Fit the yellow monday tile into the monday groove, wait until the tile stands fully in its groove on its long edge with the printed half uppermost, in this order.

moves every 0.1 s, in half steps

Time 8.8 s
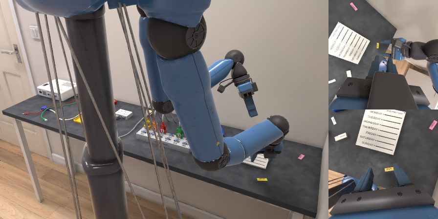C528 R592678477501591542600501496058e527616404 L584637493532586461484464408024e496621495

hold
hold
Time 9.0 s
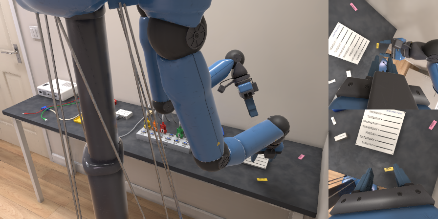C528 R592678477501591542600500496058e528616404 L584637493532586461484464408024e496621495

R506524503500500500496
R514550506
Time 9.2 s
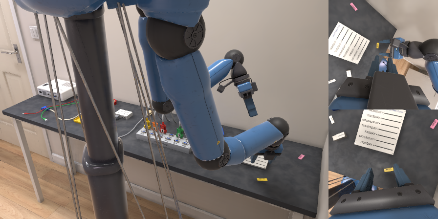C528 R592682478501591542600501496058e529616405 L584637493532586461484464408024e496621495

R520566504
R518574499
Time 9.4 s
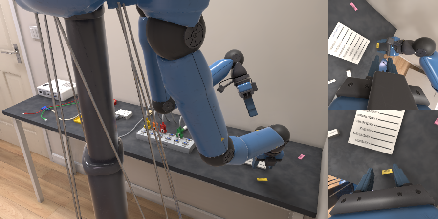C528 R595690478501591542600501496054e532614407 L584637493532586461484464408024e496621495

R511568498500500497500
R506554497
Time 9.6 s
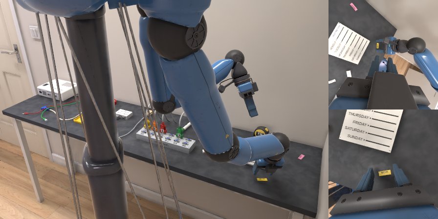C528 R596697478501591542600500496054e535612409 L584637493532586461484464408024e496621495

R501538499
R499524499
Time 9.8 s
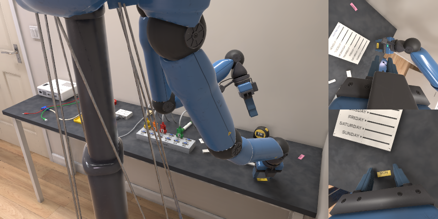C528 R596701478502591542600500496054e537611410 L584637493532586461484464408024e496621495

R499510499
hold
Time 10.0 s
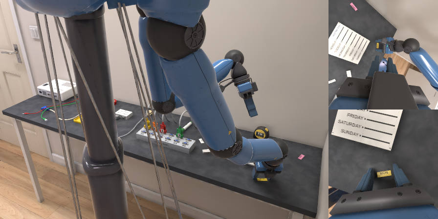C528 R596702478502591542600500496054e538611411 L584637493532586461484464408024e496621495

hold
R500500500500500500460
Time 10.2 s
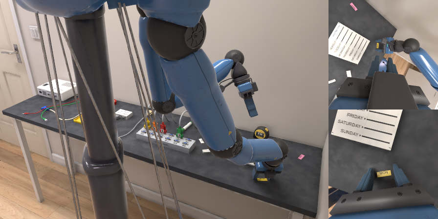C528 R596702478502591542600500496054e538611411 L584637493532586461484464408024e496621495

R500500500500500500460
R500500500500500500460
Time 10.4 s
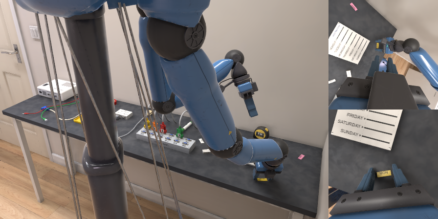C528 R596702478502591542600500496043e538611411 L584637493532586461484464408024e496621495

R500500500500500500460
R500500500500500500460
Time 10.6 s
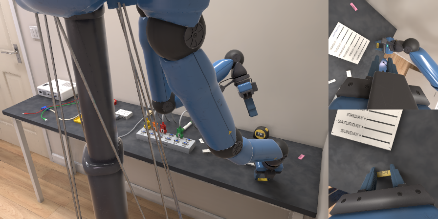C528 R596702478502591542600500496039e538611411 L584637493532586461484464408024e496621495

hold
hold
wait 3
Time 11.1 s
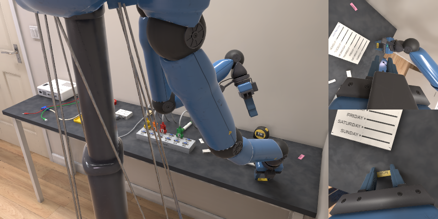C528 R596702478502591542600500496039e538611411 L584637493532586461484464408024e496621495

R503472503 L501504499
R501444507501498501500 L503510497
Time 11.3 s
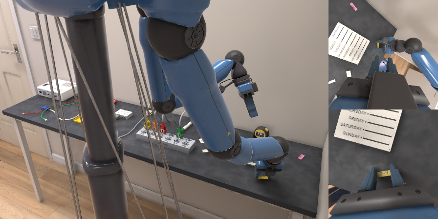C528 R596698478502590543600500496039e537611410 L584638493532586461484464408024e496621495

R487422512510490505500 L503514494
R471412519519482509500 L503516494
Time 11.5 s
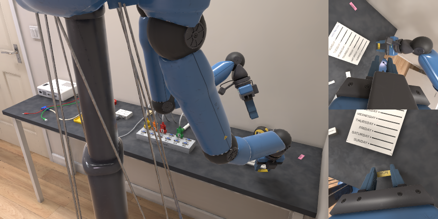C528 R594689480498588547600502501039e534613408 L585639492532586461484464408024e496621495

R458422525531474510500 L503518494500498500500
R448440529539470510500 L504518496
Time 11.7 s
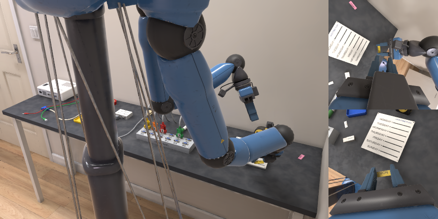C528 R589681483490582557599504512039e532614405 L585642492532586461485464408024e495621494

R451454529545470507500 L506520495
R458460528548472505500 L506520495
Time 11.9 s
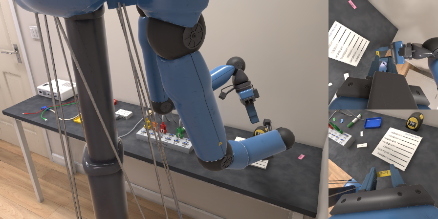C528 R584676486481570568597503524039e530615403 L586644491532586461485464408024e494621494

R467462523550478500500 L504520496
R477460519551486499500 L503518494499498499500
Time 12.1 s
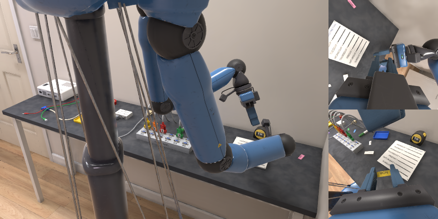C528 R580672488476556579595498531039e530616402 L586646490533586461485464408024e494621494

R487458515551492496500 L502516496
R497458511551498490500 L502516496
